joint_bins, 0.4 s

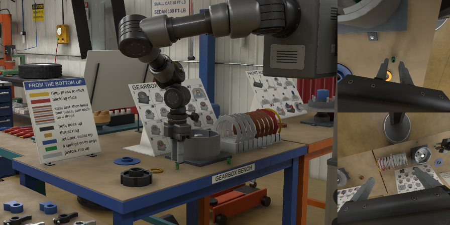R joints 163 20 -124 123 -47 55 -166, 356 -149 1356, 0 0 -100, 0 100 0, 110. L joints 82 42 -123 117 -58 -22 55, 385 296 863, 0 0 -100, -96 26 0, 28. Torso joints 846. Camera -720 1420 1268, 71 -69 -16, -70 -71 0

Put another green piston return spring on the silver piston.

128 128 128 128 128 128 128 255 124 125 125 121 135 127 123 65 128
